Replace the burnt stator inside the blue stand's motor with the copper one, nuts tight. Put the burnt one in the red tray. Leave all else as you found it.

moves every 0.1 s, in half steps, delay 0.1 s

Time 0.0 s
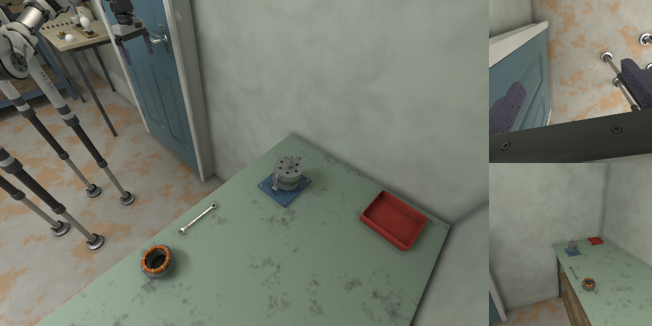C547 R392600485504600497451499413110e307556519

hold
R501500491501502498500
R503500479502502497500
R506500455504506489500
R509500429507512481500
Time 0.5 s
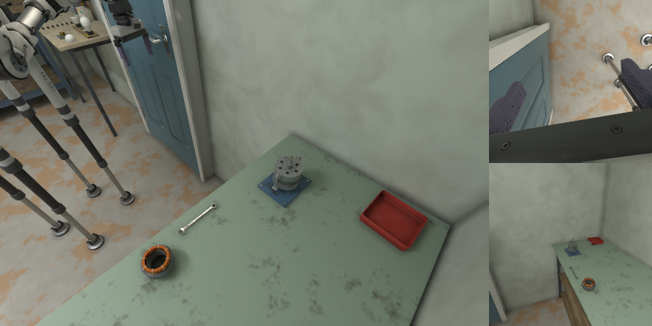C547 R393600482506600498450501413110e308556519

R510502408510516476500
R510502397511520474500
R508502391509524473500
R505502389508528475500
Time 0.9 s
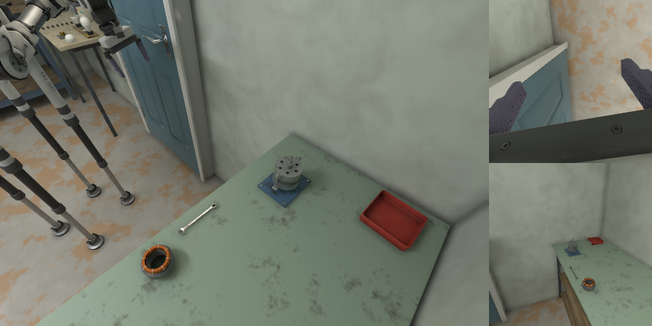C547 R395601459527596504439520423110e314553518

R503504388505530480500
R502504387504530486500
R497506387501530491500
R493508387499532495500
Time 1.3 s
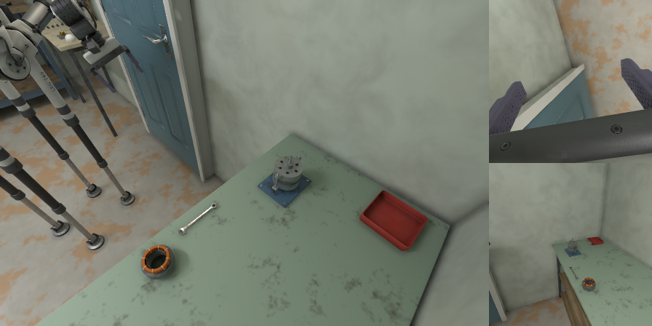C547 R395602437538592501428530437110e324550515

R490508387497532498500e597514469
R490508387495532501500e607532464
R488510386495532504500
R483512388495532504500
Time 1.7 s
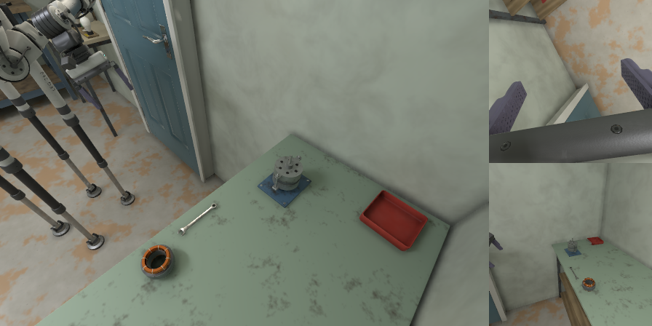C547 R393604413538592489415529456110e345551507

R480512388495528501500
R482510389495526501500
R481510394497522501500e578498423
R481512403499518497500e580522419
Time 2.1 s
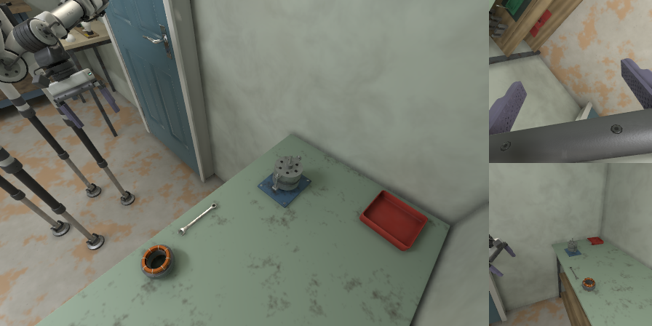C547 R389606388533592479407527473110e364550493

R484510425500512496500e563524433
R489506452499508497500e535508456
R494502475
R499500490
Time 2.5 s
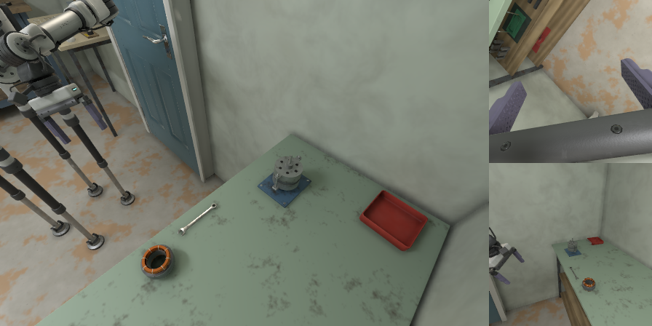C547 R386608374533592477406529481110e378552477

hold
hold
hold
B502500500
B508501498
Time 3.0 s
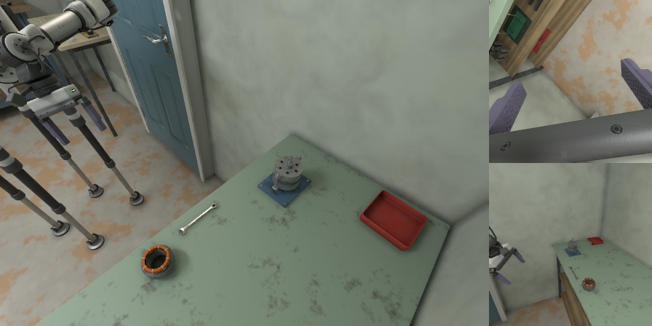C547 R386608374533592477406529481110e378552477

B516503497
B525505495
B532506494
B539506492
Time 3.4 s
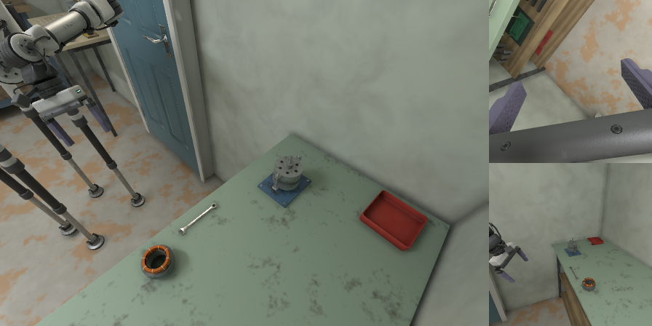C547 R394608371533591476406529482110e389552474

B546507491
B552508489
B556510488
B560510488
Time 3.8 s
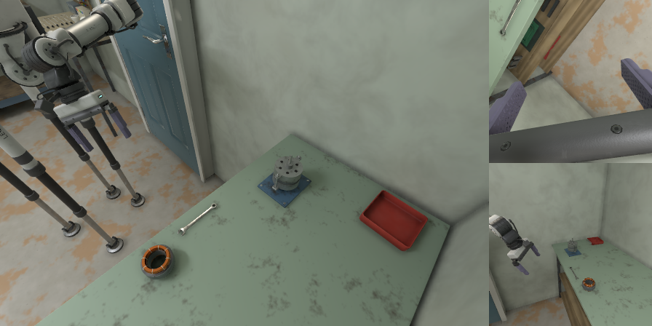C547 R409608366532592476406529485110e405552469

B564510487
B567511487
B569511486
B570511486
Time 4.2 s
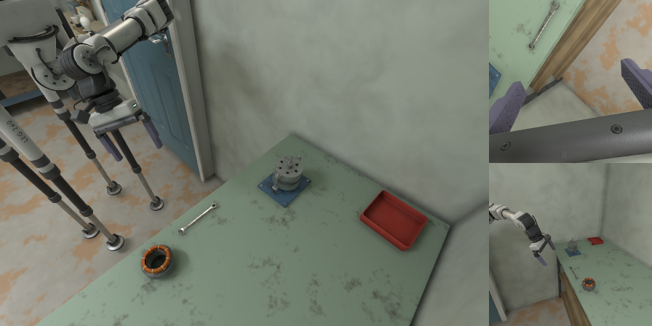C547 R434608356531592474405529488110e434552460

B569511486
B568511486
B566511487
B563511487
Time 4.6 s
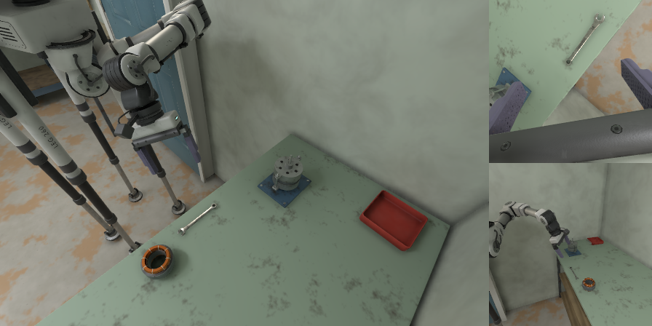C547 R461608344530592473405529493110e465552448

B558510488
B554509489
B549508490
B542507491
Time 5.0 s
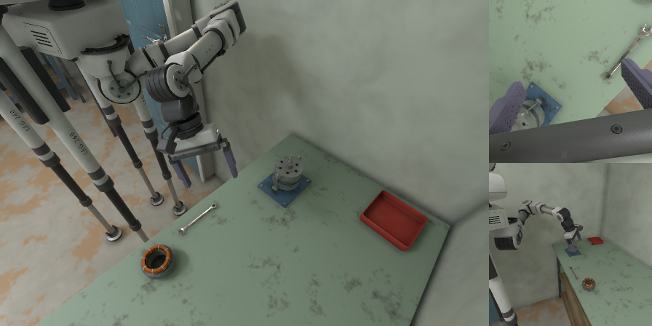C547 R483608334529592472404529496110e491552437

B535506493
B528504495
B521503496
B513502497
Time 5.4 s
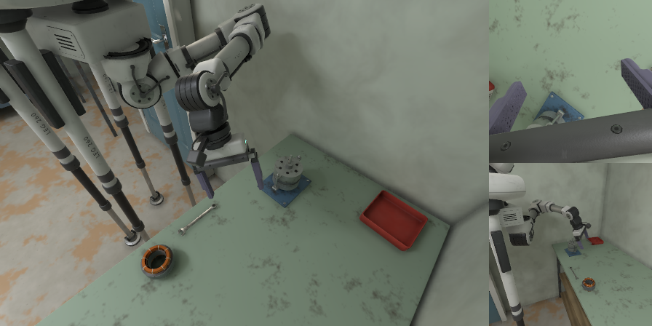C547 R498608326528592471404529498110e509552429

hold
hold
R497498501
hold
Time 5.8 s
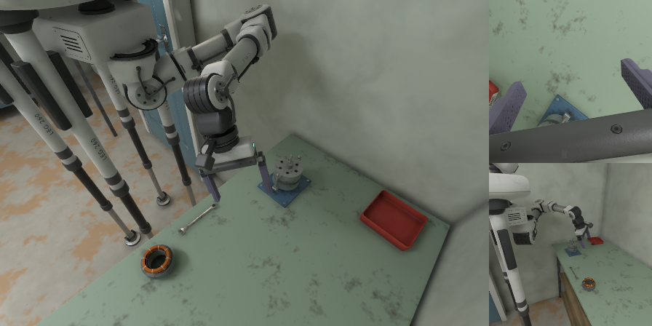C547 R499608325528592471404529499110e510552428

hold
hold
hold
R487506502502504501460
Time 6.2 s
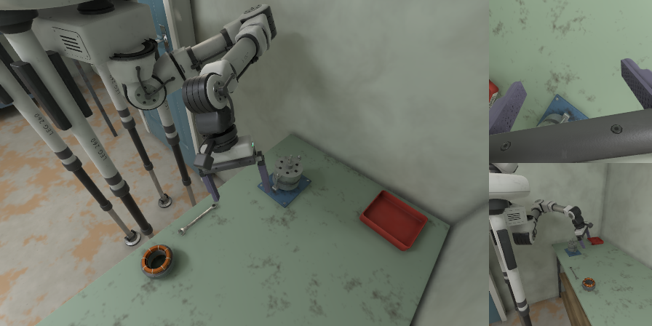C547 R499608325528592471404529499110e510552428

R473514503506508501460
R451538504513518501460
R434566505521530503500
R423584508525542508460
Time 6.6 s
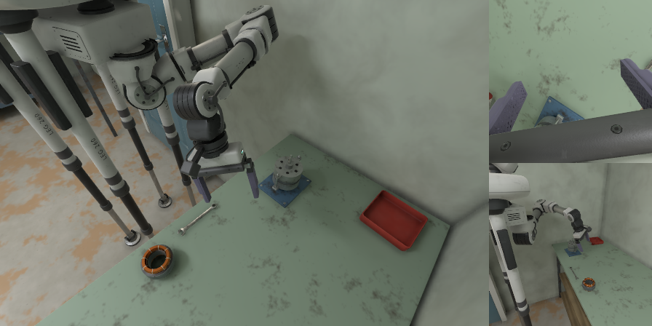C547 R491614326525594475405528511101e511552425

R419590511529550510460
R421592512530552513460
R424592511529552515466
R429590509522546513500
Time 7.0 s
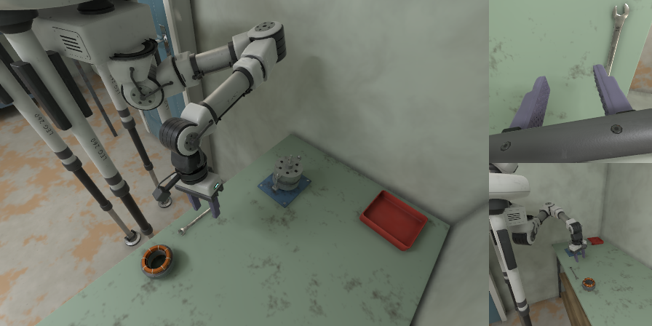C547 R472636328508599492417511554037e517560406

R439584508516538512500
R459562506511526509500
R477540503506514506500
R490518501
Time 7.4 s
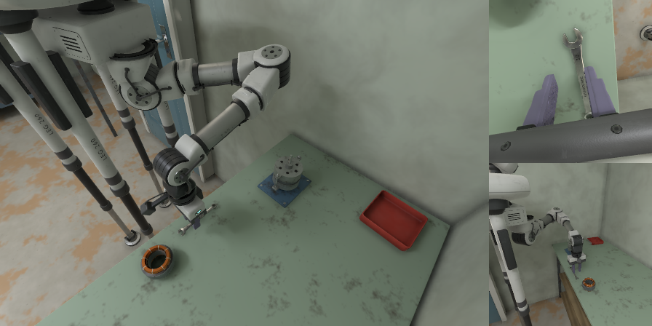C547 R463649330501600500429501570032e519567397

hold
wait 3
R500502500
R499506502
R497508505
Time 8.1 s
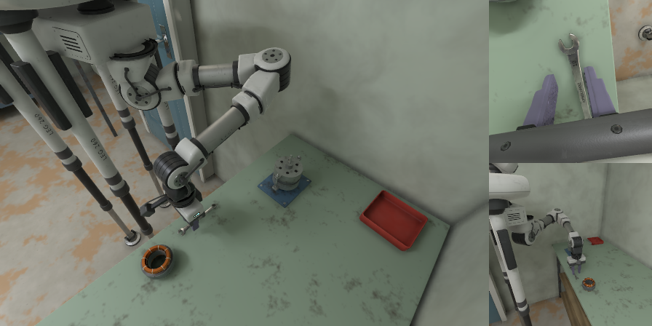C547 R463651330500600500430500571032e519569396

R497508505
R499508506
R499508506500498500500
R498508503
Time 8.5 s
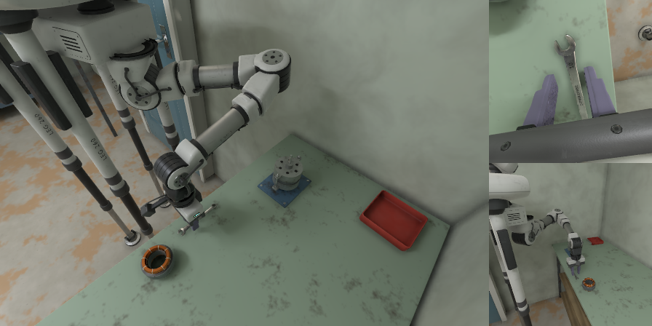C547 R462653331500600500430500571032e519569396

R499508502
R500510500
R500512500
R500512500
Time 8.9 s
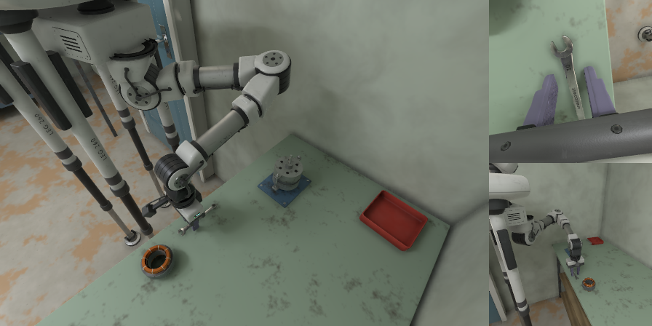C547 R462655331500600500429500570032e520571396

R500510500
R500500500
hold
hold
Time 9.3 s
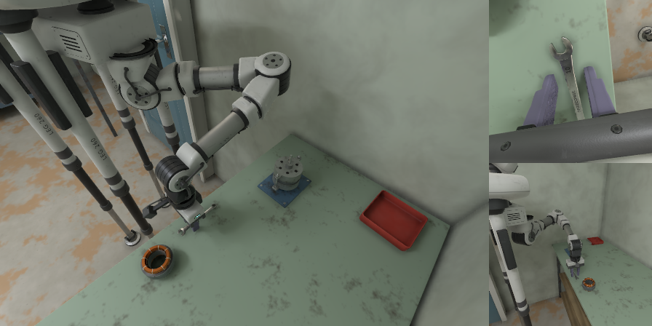C547 R462656331500600500429500570032e520571395

hold
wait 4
R500498500
hold
R500500500
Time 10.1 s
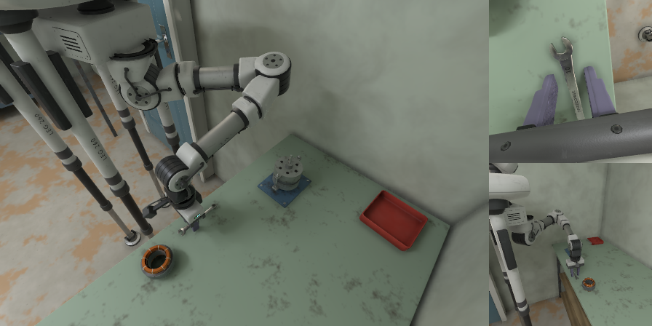C547 R462655331500600500429500570032e520571395

hold
R500500500500500500468
hold
hold
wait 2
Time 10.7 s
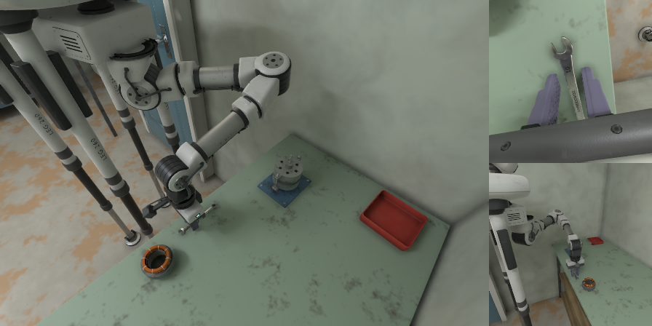C547 R462655331500600500429500570019e520571395

hold
R500498500
R501490498
R505478499498498499500
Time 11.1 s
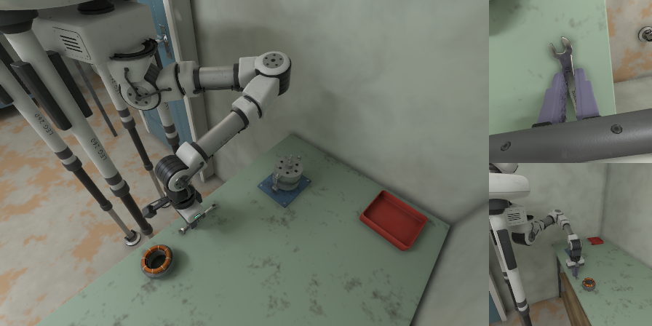C547 R462655331500600500429500570011e520571395

R525464501495490497500
R546454504491480495500
R565444515487468495500
R580440526483458493500
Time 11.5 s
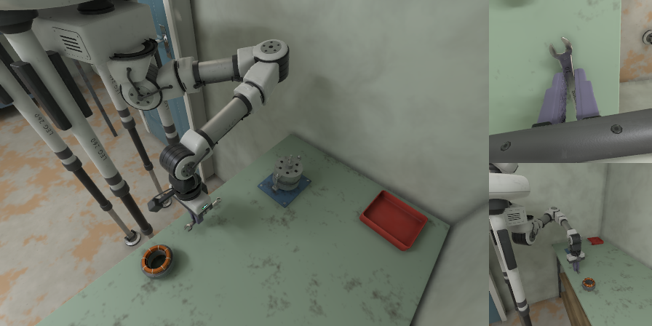C547 R469647332503600495422505562011e519566403

R585440536483450493500
R586444544485444494500
R584450550486440496500
R584454554488440500500
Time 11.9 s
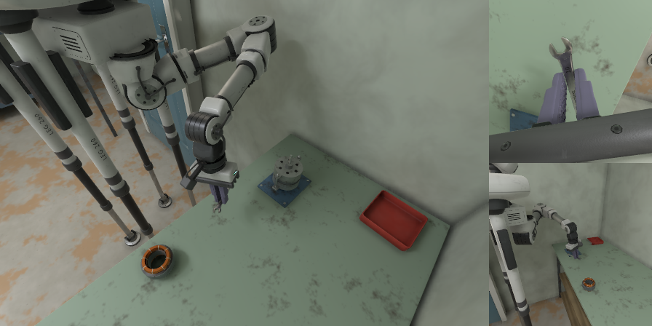C547 R489633342513598485403515520011e509558435

R584456559491440504500
R582460562491440507500
R581466564492444509500e448512576
R580474566491450511500e450516566
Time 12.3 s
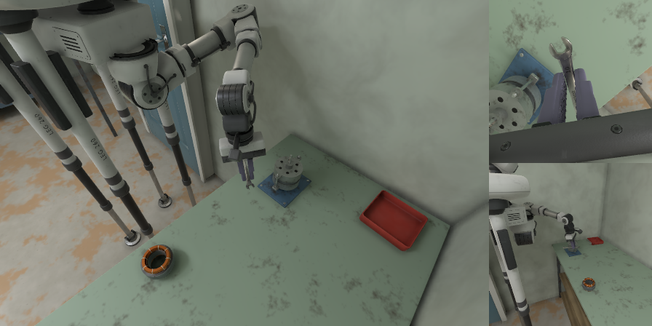C547 R505625353515598485403512480011e500557450

R574488564491458511500e453518556
R560504559494466510500
R535516539496478507500
R512522519498490503500
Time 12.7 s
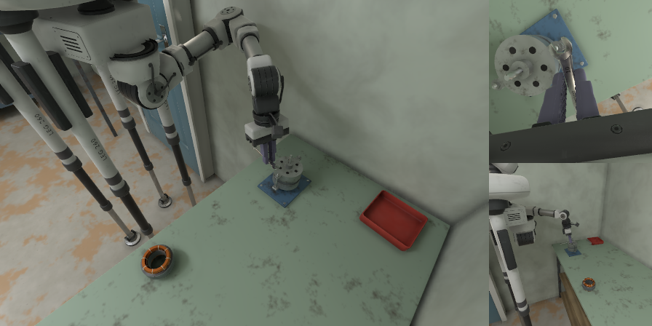C547 R520624367511598482413501451011e489562464

R503516506499496502500
hold
hold
R498500499
hold
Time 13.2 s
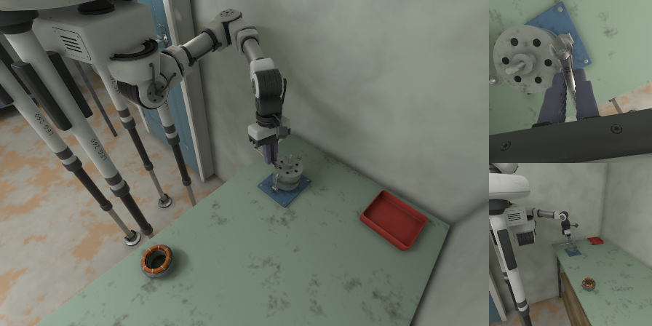C547 R520626368510598482414500449011e488564464

hold
R496502502505500503500
R493506508512502507500
R492518509521502512500
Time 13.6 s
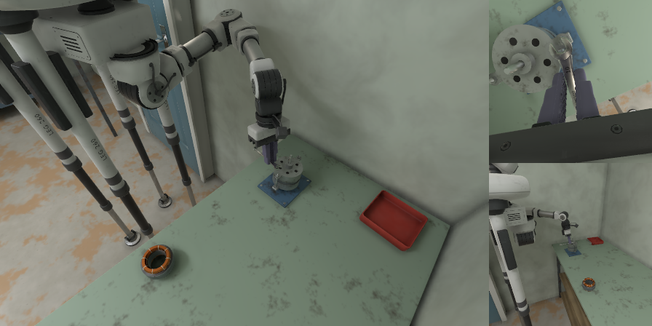C547 R520626368510598484414500449011e489563464

R489526510526502515500
R491524507520502509500
R496518502510500503500
R499508502503500502500
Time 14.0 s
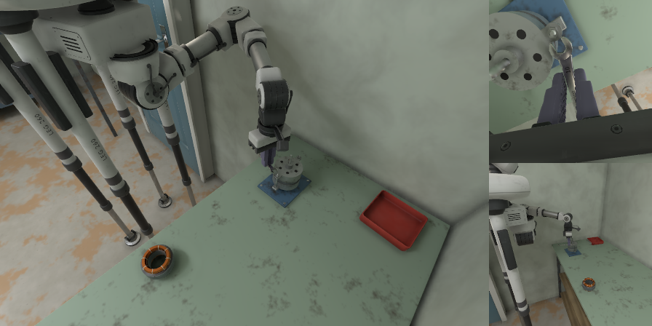C547 R518631370501600499413500451011e495560457

hold
R500500500
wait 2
R503502499
R504504498498498499500
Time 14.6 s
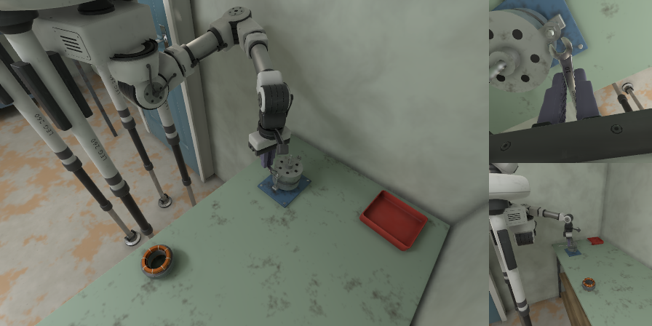C547 R518632370500600500413500451011e495560456

R506502494
R506502494
R509502493
R510502492
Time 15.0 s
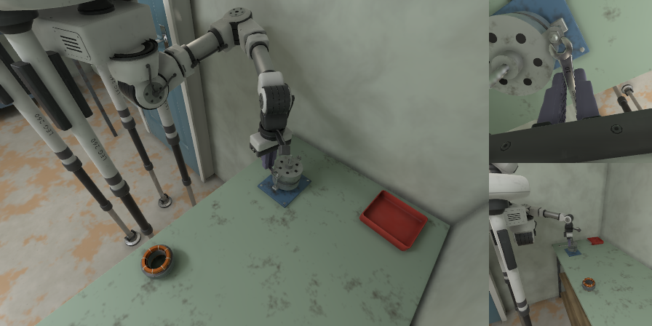C547 R519632369500600500413500450011e496560455

R512502488
R507502492
R505502496
hold
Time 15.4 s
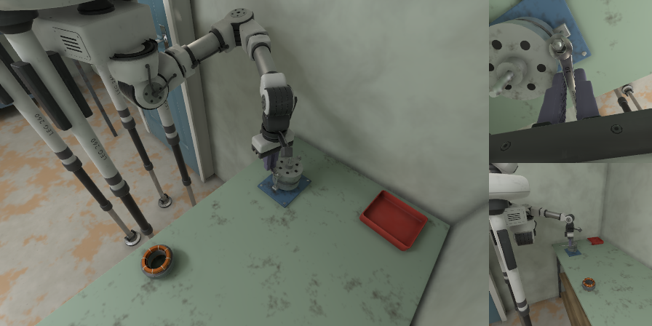C547 R520632368500600500413500450011e497561454

hold
R504502500500504500500
R503502502500508500500
R503502502500508500500
R502502501500508500500
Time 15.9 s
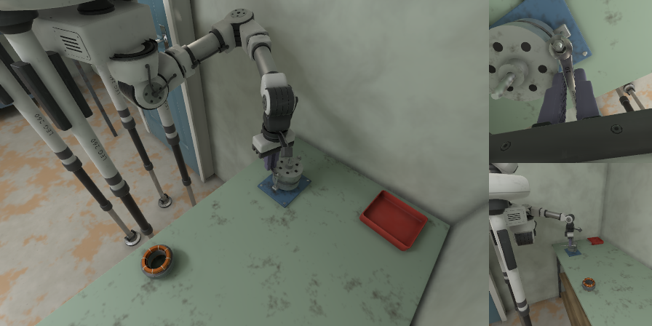C547 R520632368500600500412500453011e497561454

R500502500500498500500
R498502496500488500500
R496502495500482500500
R496502495500484500500
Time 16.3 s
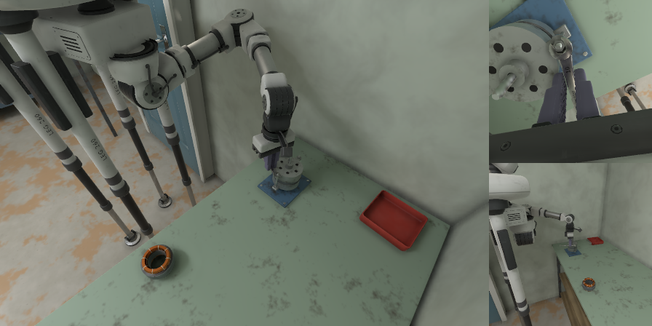C547 R520632368500600499412500452011e497561454

R501502498502496501500
R504502500502506501500
R503502502500508500500
R502502501500506500500
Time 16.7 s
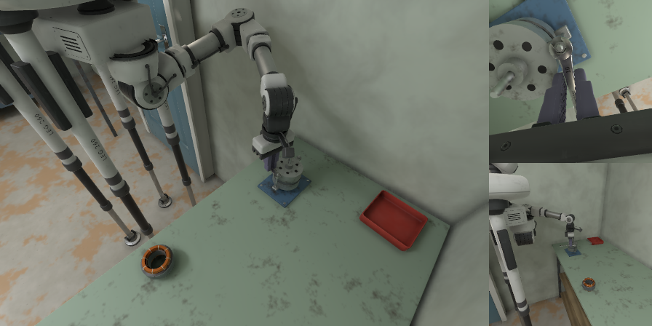C547 R520632367500600500415500448011e498560453

hold
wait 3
R500504500
R500506500
R500508500
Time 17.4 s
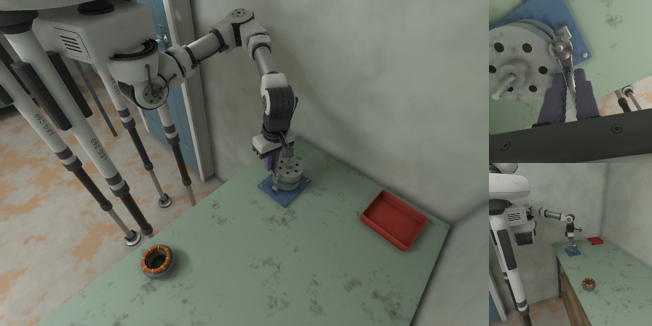C547 R521632367500600499413500450011e498561454

R500500500
hold
hold
hold
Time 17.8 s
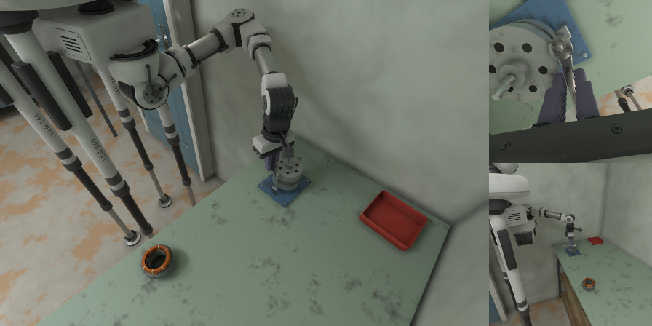C547 R521632367500600500413500450011e498561454

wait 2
R498500499500492500500
R495500497500482500500
R494500494500472500500
R492500493500466500500
